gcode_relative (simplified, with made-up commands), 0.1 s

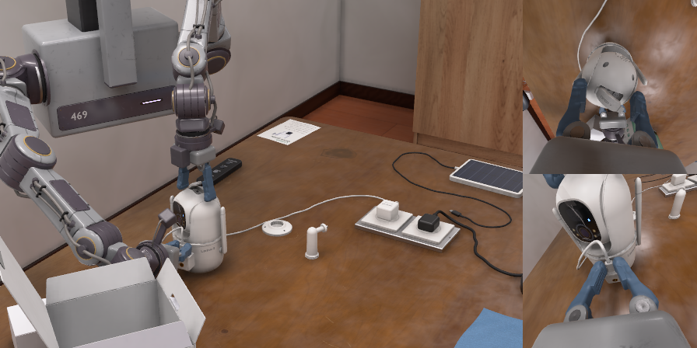R 409 -14 74, -57 77 -30, 80 60 -1, 10. L 366 45 169, 0 0 -100, 95 30 0, 62. Base. Camera 1710 -517 889, -80 42 -43, 47 88 -2

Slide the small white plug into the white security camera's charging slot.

T1 G91 G1 X0.0 Y0.0 Z0.0 A-0.2 B-0.1 C0.0 S24.2
T2 G91 G1 X0.4 Y0.0 Z0.6 A0.0 B0.0 C0.0 S72.0
